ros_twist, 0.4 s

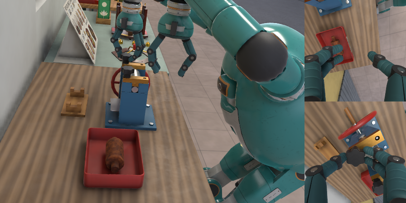R 503 -61 205, 0 0 -100, -86 51 0, 30, tips 0 -24 145, 12 23 146, -12 23 146. L 406 207 270, 1 0 -100, -95 31 0, 49, tips 0 34 145, 12 -32 147, -12 -32 146. Base. Camera 580 1059 590, -15 -89 -44, -99 10 12

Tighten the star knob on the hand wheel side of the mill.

right_twist: {linear: {x: -0.003, y: 0.002, z: -0.001}, angular: {x: 0.01, y: 0.02, z: -2.23}}
right_gripper: {position: 0.016}
right_thumb: {thumb_x: 0.000, thumb_y: -0.003, thumb_z: 0.003}
right_index: {index_x: 0.000, index_y: 0.004, index_z: 0.003}
right_middle: {middle_x: 0.000, middle_y: 0.002, middle_z: 0.000}
left_twist: {linear: {x: 0.000, y: 0.000, z: 0.000}, angular: {x: 0.00, y: 0.00, z: 0.00}}
left_gripper: {position: 0.049}
left_thumb: {thumb_x: 0.000, thumb_y: 0.000, thumb_z: 0.000}
left_index: {index_x: 0.000, index_y: 0.000, index_z: 0.000}
left_middle: {middle_x: 0.000, middle_y: 0.000, middle_z: 0.000}
cmd_vel: {linear: {x: 0.000, y: 0.000}, angular: {z: 0.000}}
